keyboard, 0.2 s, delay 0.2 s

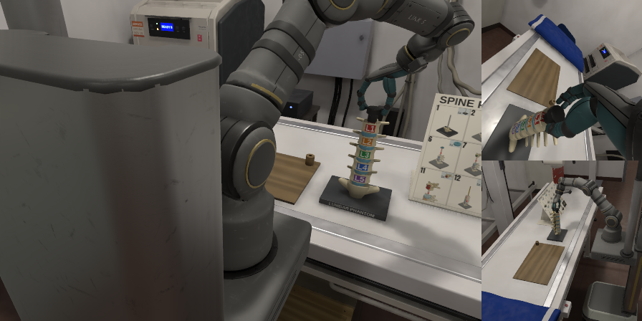R 317 247 731, 1 100 0, -65 0 76, 39, tips 13 13 105, 21 65 106, 6 65 105. Base. Camera 515, 0 47 88, 100 -1 0

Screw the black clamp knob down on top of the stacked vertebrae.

> s1 q4
